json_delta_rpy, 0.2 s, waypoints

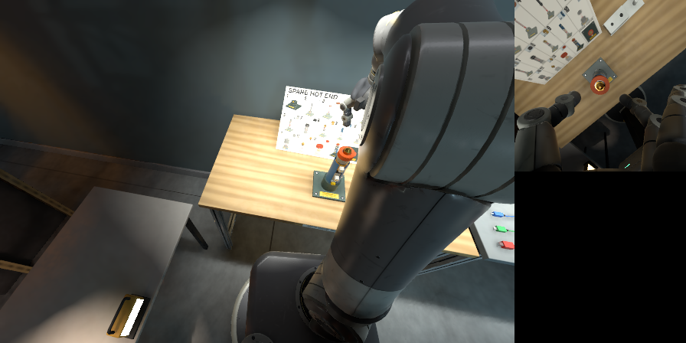R 521 -124 1147, 9 -12 -99, -79 -61 0, 69, tips 0 -47 176, 30 122 160, 0 45 178, -30 122 159. Base. Head 4 55. Camera 12 162 1605, 58 4 -82, 7 -100 0

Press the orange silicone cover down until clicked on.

{"arm": {"position": {"x": 0.0, "y": 0.0, "z": 2.0}, "rotation": {"roll": 0.3, "pitch": 0.4, "yaw": -0.1}, "thumb": {"thumb_x": 0.0, "thumb_y": -0.4, "thumb_z": 0.0}, "index": {"index_x": 0.0, "index_y": 3.6, "index_z": -3.6}, "middle": {"middle_x": 0.0, "middle_y": 0.3, "middle_z": 0.0}, "ring": {"ring_x": 0.0, "ring_y": 2.5, "ring_z": -2.5}}, "head": {"pan": 0.2, "tilt": 0.0}}
